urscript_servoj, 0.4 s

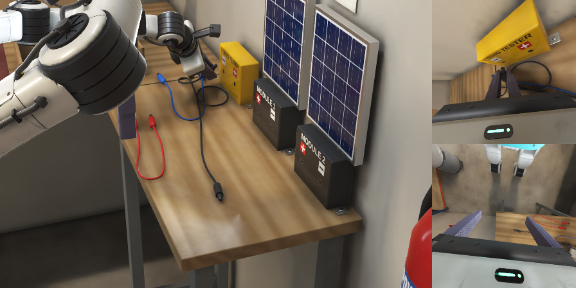R joints 121 12 -87 91 -60 98 -98, 373 3 285, 0 0 -100, 0 100 0, 128. L joints 71 50 -75 56 -142 58 13, 680 595 52, 50 53 -69, 5 -81 -59, 16. Torso joints 362. Camera 260 -918 767, 24 83 -51, 96 -27 1
servoj([2.1039, 0.2140, -1.5270, 1.5961, -1.0419, 1.7040, -1.7114]) # right
rq_move(0) # right
servoj([1.2341, 0.8706, -1.3159, 0.9761, -2.4843, 1.0116, 0.2294]) # left
rq_move(224) # left
set_torso([0.362])

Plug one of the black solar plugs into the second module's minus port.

servoj([1.2182, 1.0162, -1.3067, 1.2197, -2.4225, 1.1185, 0.2185]) # left
rq_move(255) # left
